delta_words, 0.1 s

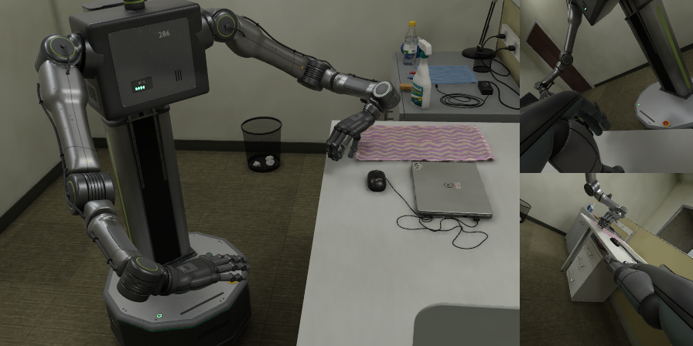R -183 888 984, 22 96 20, 70 -30 65, 32, tips 66 123 89, 31 166 121, 5 179 124, -20 166 123, -44 137 112. L 227 840 1607, -22 97 -10, 88 24 40, 60, tips 18 -17 148, 25 -95 149, 4 -94 149, -15 -95 144, -33 -98 130. Camera 1639, -3 49 87, 100 6 0

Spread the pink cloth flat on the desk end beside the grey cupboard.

R right 0 close 1t500500500i500501500m500500500r500500500l500501499 L left 1 up 3 near 1 tipaway 0 open 1t500500500i500500500m500500501r500500500l500500499
